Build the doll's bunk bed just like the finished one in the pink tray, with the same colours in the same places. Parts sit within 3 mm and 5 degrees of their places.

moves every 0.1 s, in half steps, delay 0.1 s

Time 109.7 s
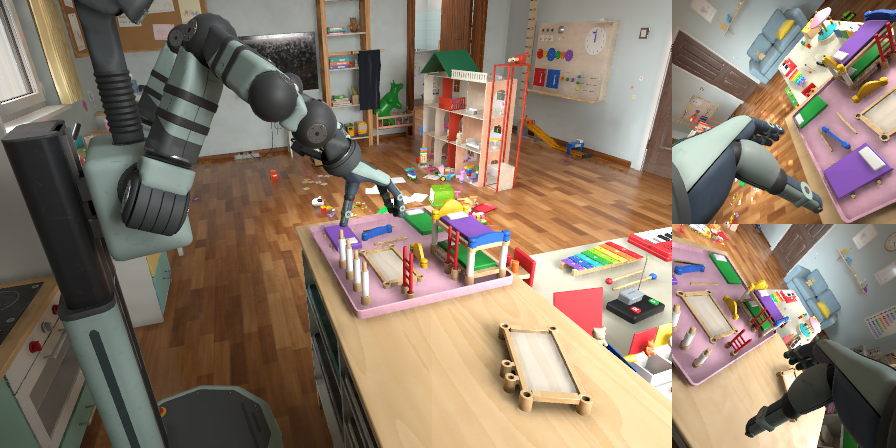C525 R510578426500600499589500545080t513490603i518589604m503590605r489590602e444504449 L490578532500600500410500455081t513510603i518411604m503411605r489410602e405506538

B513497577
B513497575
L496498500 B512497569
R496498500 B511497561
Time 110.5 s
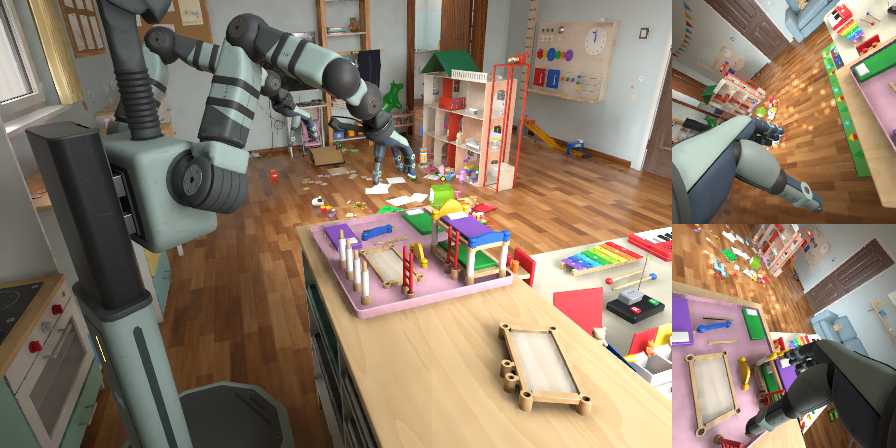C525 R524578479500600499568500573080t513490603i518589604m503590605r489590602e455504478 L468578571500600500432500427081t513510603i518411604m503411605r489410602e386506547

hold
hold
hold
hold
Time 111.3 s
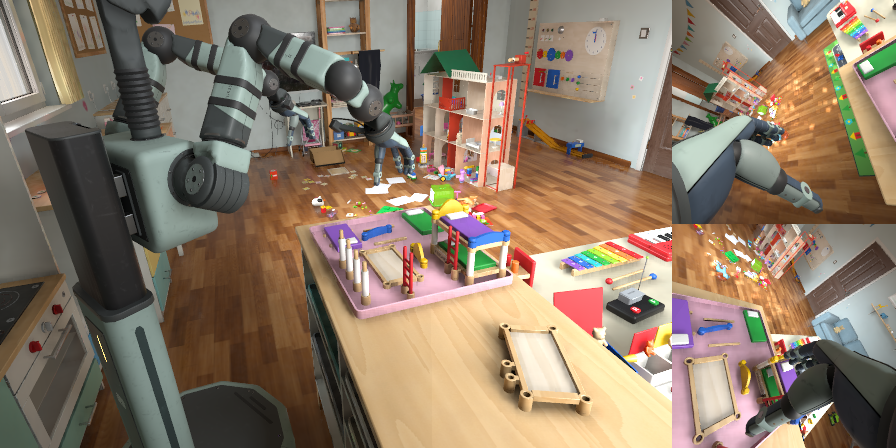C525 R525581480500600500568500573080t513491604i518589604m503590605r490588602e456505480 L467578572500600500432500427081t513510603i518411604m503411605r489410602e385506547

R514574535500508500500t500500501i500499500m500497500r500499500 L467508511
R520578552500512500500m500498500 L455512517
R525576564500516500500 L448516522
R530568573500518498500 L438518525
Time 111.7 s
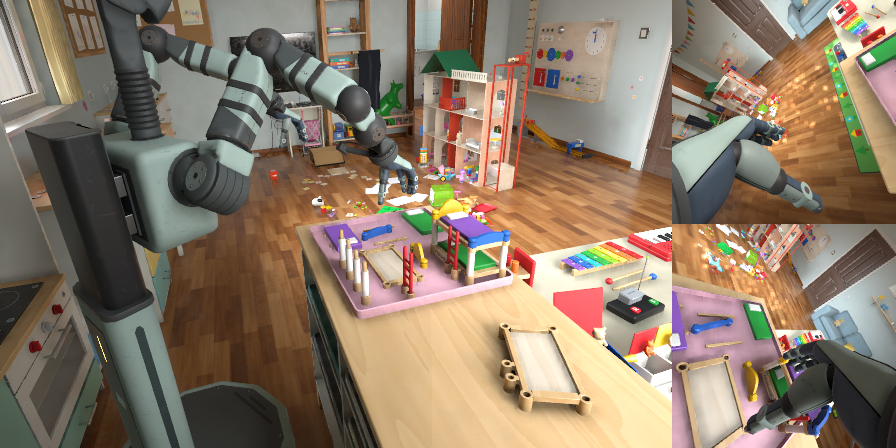C525 R529596489500600500573500568080t513492604i518587605m503587605r490587602e461511487 L460580575500600500432500427081t513510603i518411604m503411605r489410602e380505550

R532562579500518498500r500501500 L432518525
R535558585500520500500e508538535 L426520526
R537554587500520500500e514522515 L425522528
R539548586502522498500e521518504 L425522528
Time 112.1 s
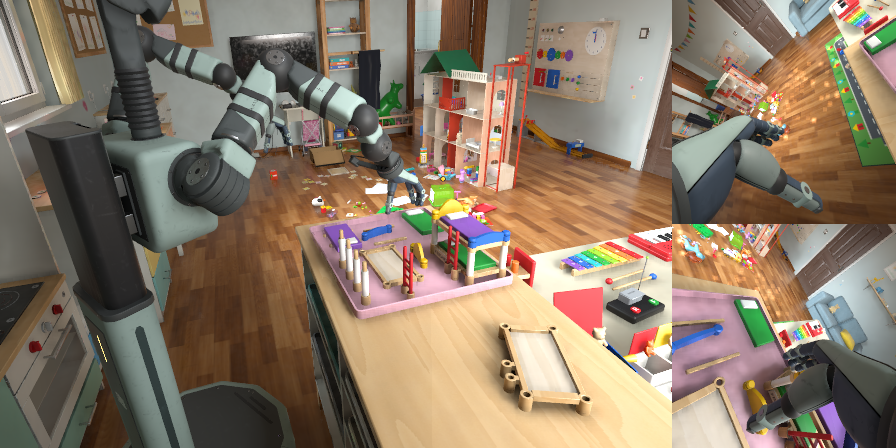C525 R537611508499600499582501557080t513492604i518587605m503587605r490587602e464522498 L444585581500600500432500427081t513510603i518411604m503411605r489410602e366504556

R539546588500522498500e523532512 L426522528
R540542590500522500500 L426522528
R540542590500522500500 L430520527
R541542588500522498500 L438518523
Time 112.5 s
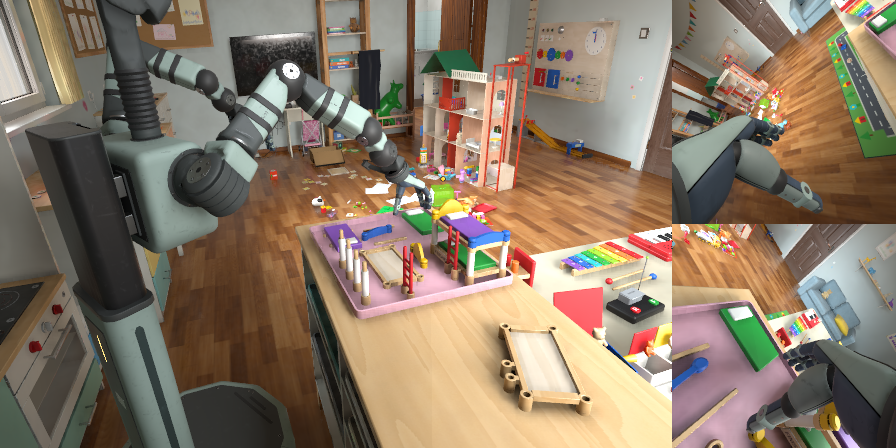C525 R545619525499600499589501545080t513492604i518587605m503587605r490587602e468527500 L431589586500600500432500427081t513510603i518411604m503411605r489410602e356506560

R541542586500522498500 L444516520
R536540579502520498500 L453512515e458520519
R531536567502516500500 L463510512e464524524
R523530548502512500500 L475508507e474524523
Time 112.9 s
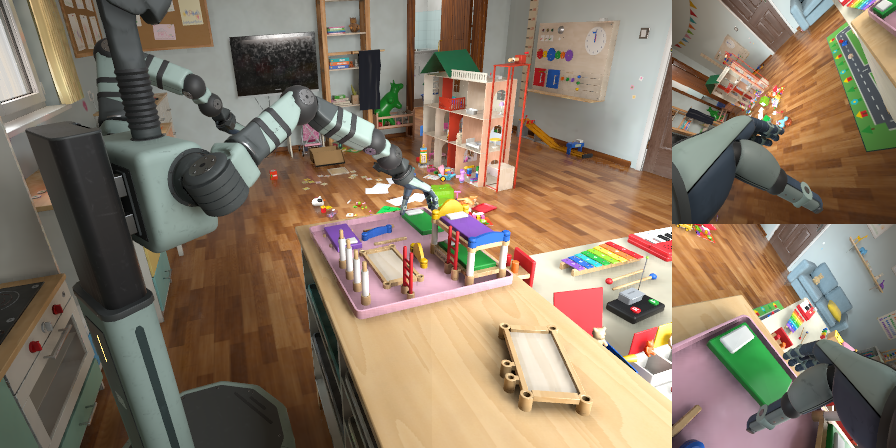C525 R553628543500600500595500531080t513492604i518587605m503587605r490587602e473542506 L421593590500600500432500427081t513510603i518411604m503411605r489410602e344510564

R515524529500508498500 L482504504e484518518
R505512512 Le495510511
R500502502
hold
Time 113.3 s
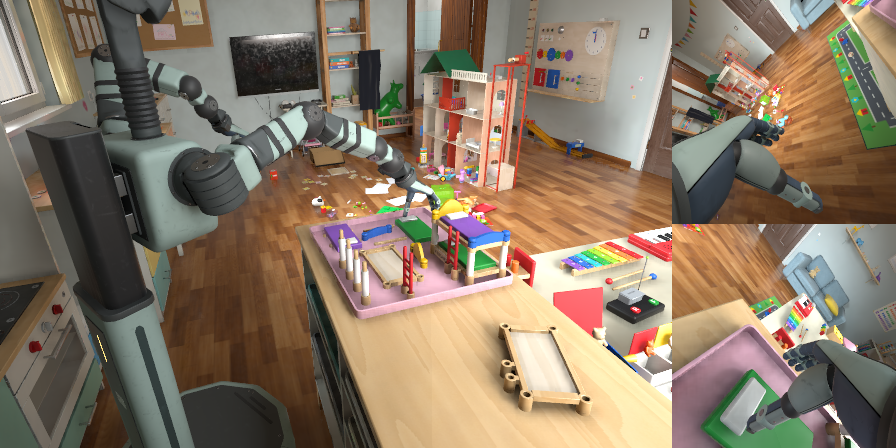C525 R555632549500600499597500526080t513492604i518587605m503587605r490587602e477551507 L418594592500600500432500427081t513510603i518411604m503411605r489410602e339514567

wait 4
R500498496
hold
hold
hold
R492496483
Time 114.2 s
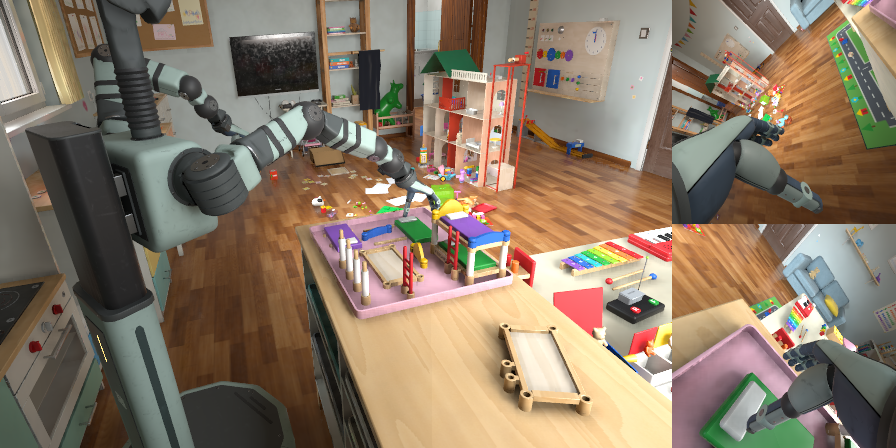C525 R555632548500600499596500526080t513492604i518587605m503587605r490587602e477551507 L418594592500600500432500427081t513510603i518411604m503411605r489410602e340514567

R485494467502500500500
R477490454 L498496496
R472492447
R477496454
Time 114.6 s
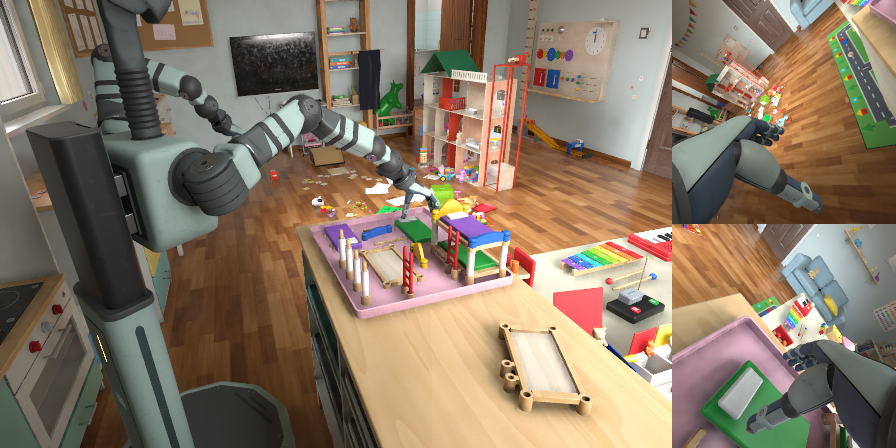C525 R553632543500600500596499526080t513492604i518587605m503587605r490587602e474546507 L418594592500600500432500427081t513510603i518411604m503411605r489410602e339514567

R484500465
R492500481
hold
hold
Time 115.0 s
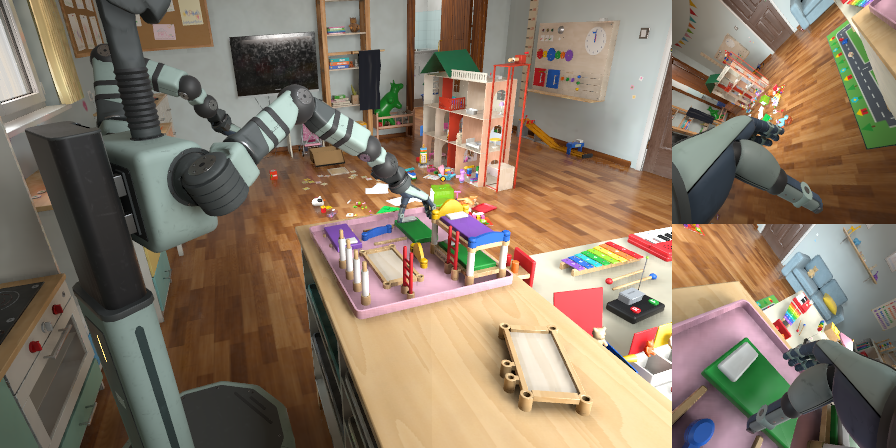C525 R549631536501600500596499526080t513492604i518587605m503587605r490587602e472541506 L418593591500600500432500427081t513510603i518411604m503411605r489410602e339514567

hold
R500516500
R502530500502502500500
R502536498
R500528498
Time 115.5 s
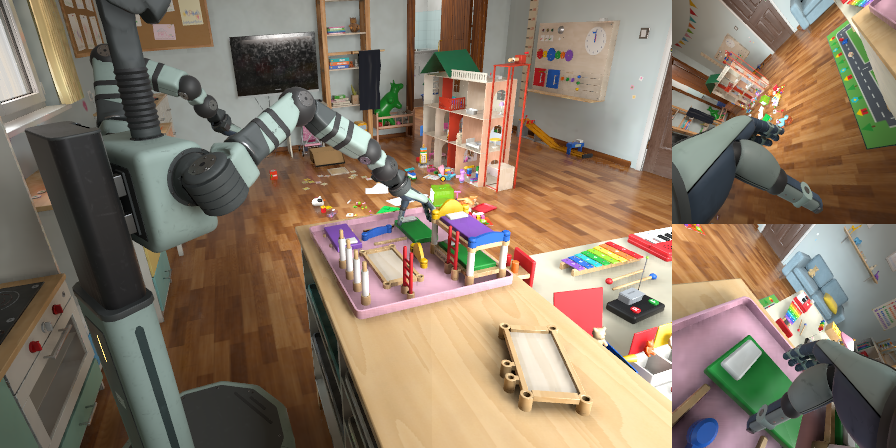C525 R550635536500600501597499526080t513492604i518587605m503587605r490587602e473545507 L418593591500600500432500427081t513510603i518411604m503411605r489410602e339514567

R498516498
hold
hold
hold
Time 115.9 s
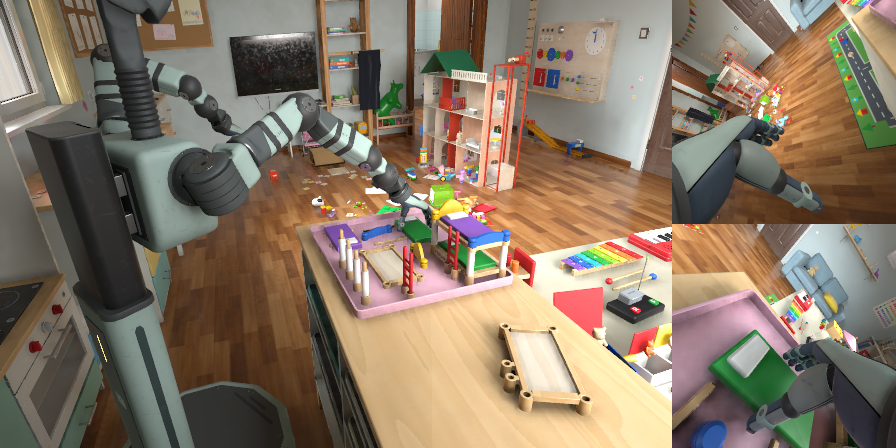C525 R550638536501600501597499526080t513492604i518587605m503587605r490587602e474546507 L418593591500600500432500427081t513510603i518411604m503411605r489410602e339514567

Rt500503500i500496500m500498500r500499500
Rt500506500i500493500m500495500r500495500
Rt500506500i500493500m500495500
Rt500504500m500495500r500495500
Rt500504501i500497501m500499500r500494500
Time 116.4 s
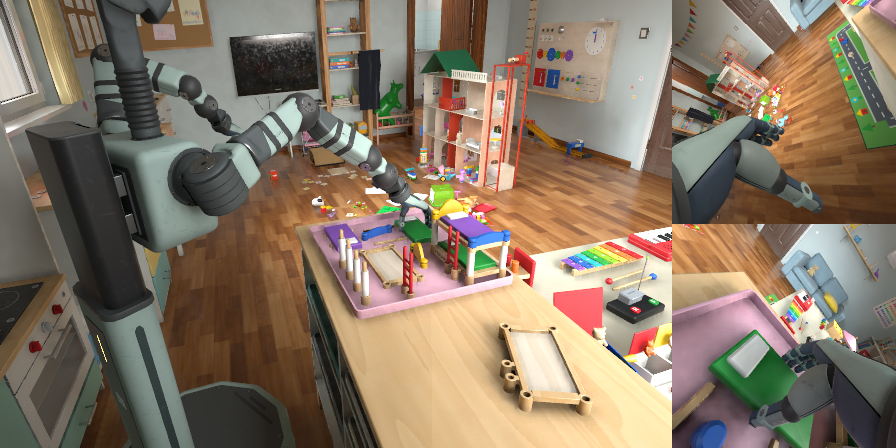C525 R550638536501600501597499526072t513497604i518581605m503583605r490583602e474546507 L418593591500600500432500427081t513510603i518411604m503411605r489410602e339514567

Rt500509501i500494501m500499500r500493500
Rt500515501i500491501m500498500r500499500
R500490498t500516501i500491501m500497500r500498500
R500480498t500517501i500490501m500496500
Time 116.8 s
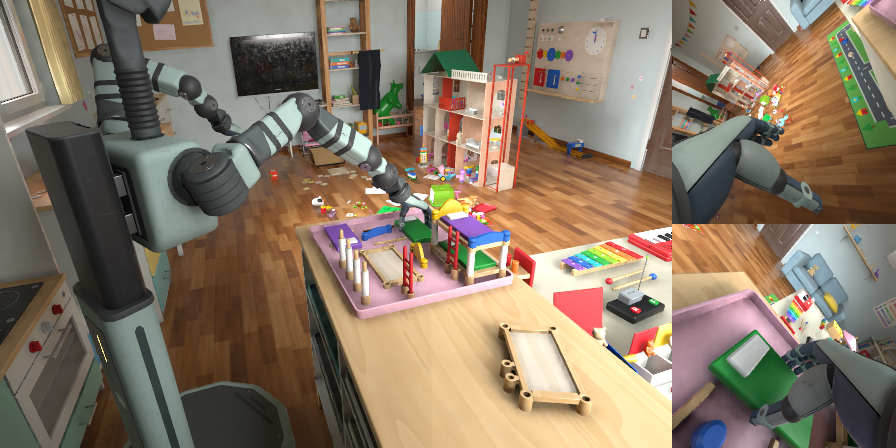C525 R550638536500600501597499526069t513498604i518580605m503581605r489580602e474546507 L418593591500600500432500427081t513510603i518411604m503411605r489410602e339514567

R500462498t500515501
R498448498m500497500
R500430498e483464494
R500420498
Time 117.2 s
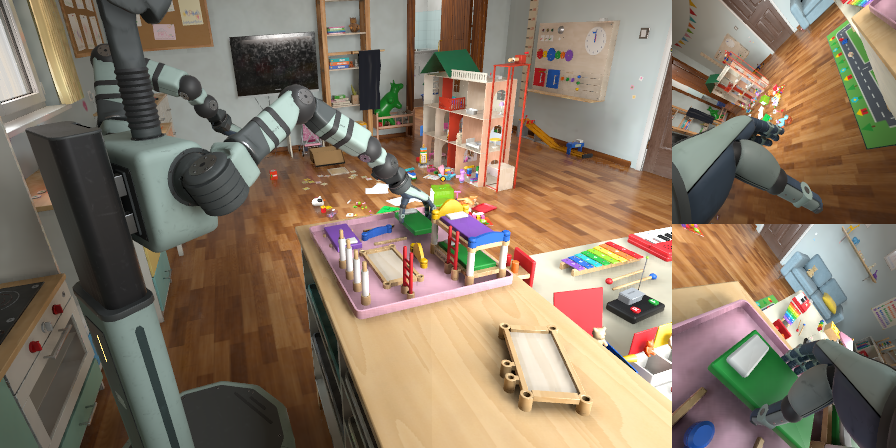C525 R550630536500600501597499526069t513498604i518579605m503580605r489580602e472542506 L418593591500600500432500427081t513510603i518411604m503411605r489410602e339514567

R500410498
R498406498
R500404498
R500408498
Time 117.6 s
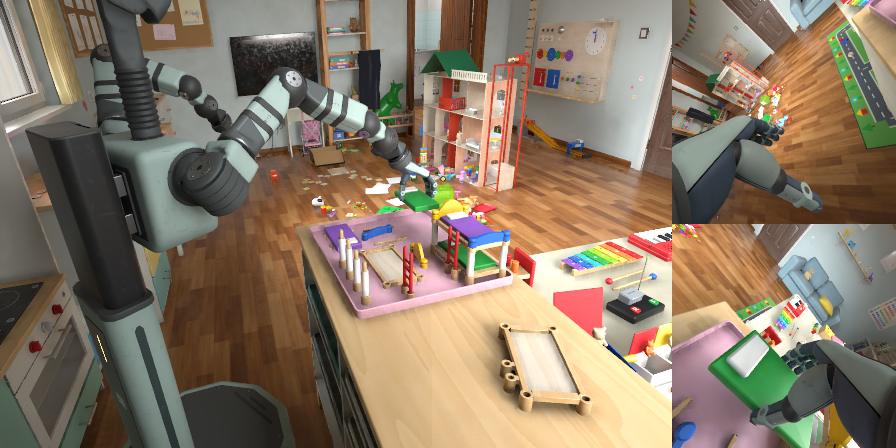C525 R550609536501600501597499525069t513498604i518579605m503580605r489580602e467529502 L418593591500600500432500427081t513510603i518411604m503411605r489410602e339514567

R500416498
R500428498
R500444498
R500458498
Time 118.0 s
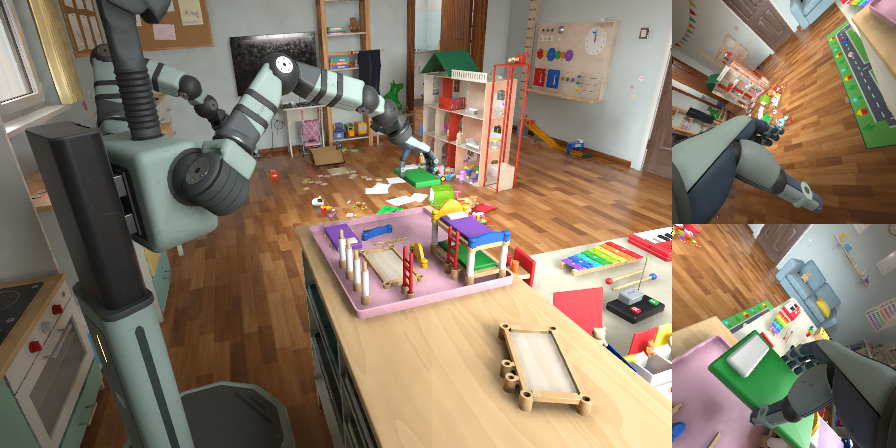C525 R550594536501600501597499525069t513498604i518579605m503580605r489580602e464523498 L418593591500600500432500427081t513510603i518411604m503411605r489410602e339514567

R500476498
hold
hold
hold
B499497496
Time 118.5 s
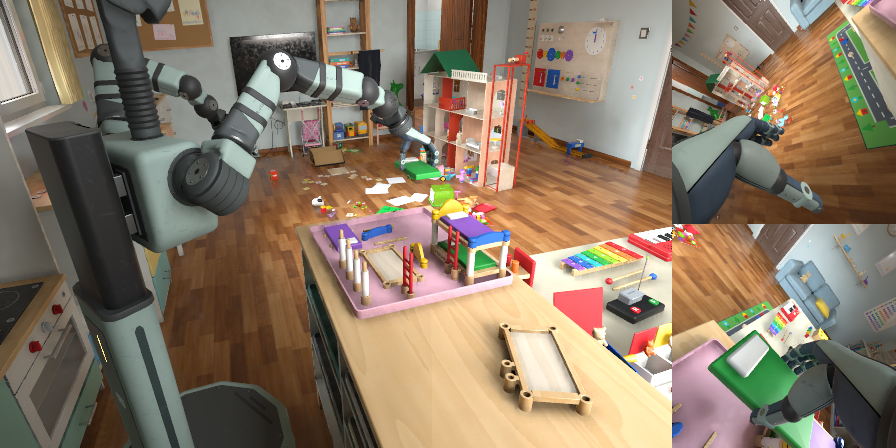C525 R550591536500600501597499525069t513498604i518579605m503580605r489580602e464521498 L418593591500600500432500427081t513510603i518411604m503411605r489410602e339514567

B494488483
B488475465
B481463449
B477455438
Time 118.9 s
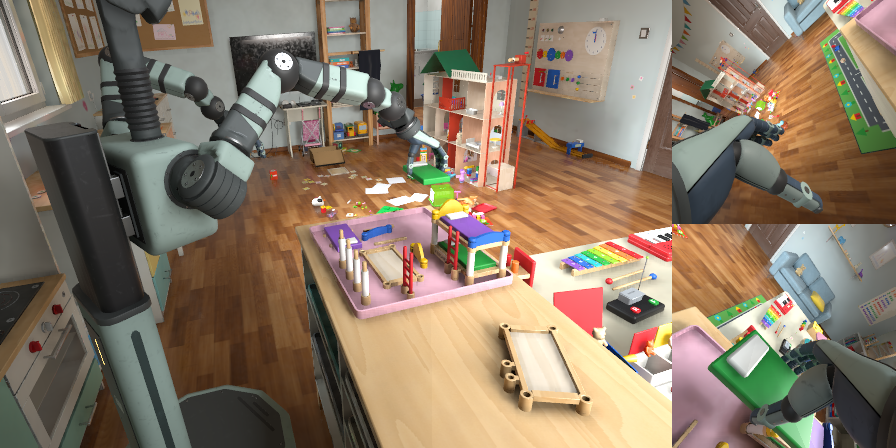C525 R558591513501600500599499517069t513498604i518579605m503580605r489580602e470521481 L431594580501600499426500433081t513510603i518411604m503411605r489410602e352513561

B475452433
R496496498500498500500 B476453434
B478458441
B483466453
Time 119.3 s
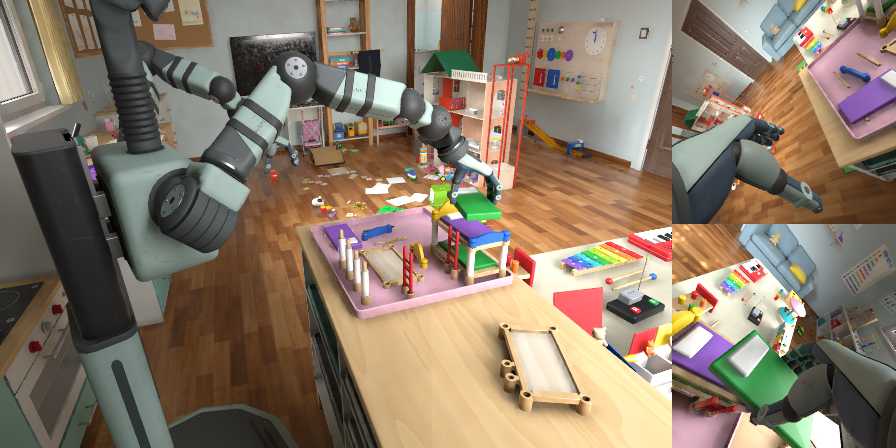C525 R570591463500600501600500501069t513498604i518579605m503580605r489580602e476521453 L456593550500600500416500446081t513510603i518411604m503411605r489410602e371514549

B489478469
hold
hold
Rt499514500i499491500
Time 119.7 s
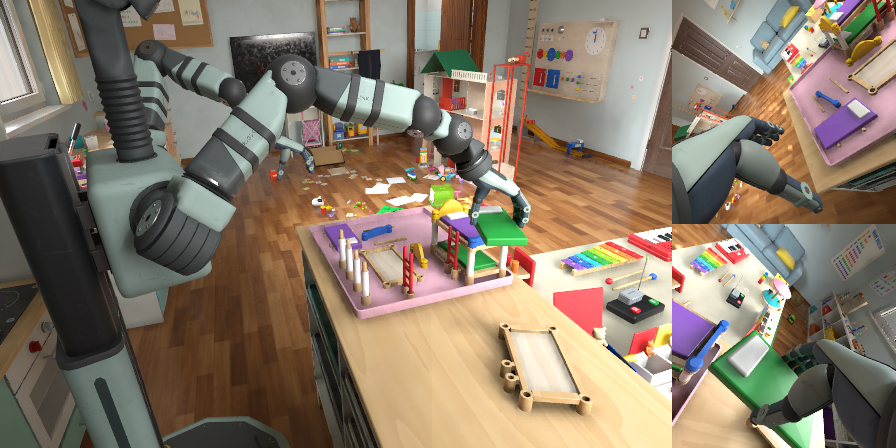C525 R572591441500600501600500493069t513498604i518579605m503580605r489580602e478522434 L464593537500600500412500453081t513510603i518411604m503411605r489410602e382514540

hold
hold
Rt499513501i500492501m500498500
Rt499509501i500494501m500499500
